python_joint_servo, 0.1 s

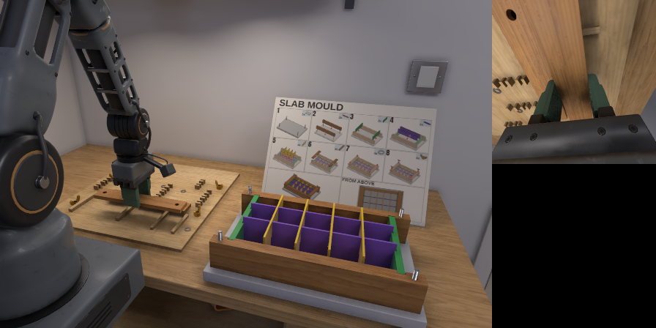R joints -9 27 128 3 25 94, 407 62 67, 1 2 -100, -100 -5 -1, 39. Torso joints 578. Base. Camera -201 -400 463, 88 27 -39, 30 -96 1
arm.servo_j([-0.164, 0.473, 2.229, 0.050, 0.431, 1.644])
arm.gripper.move(0.039)
torso.move(0.578)
base.move(0.000, 0.000, 0.000)

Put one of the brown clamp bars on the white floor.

arm.servo_j([-0.037, 0.372, 2.256, 0.044, 0.510, 1.410])
arm.gripper.move(0.029)
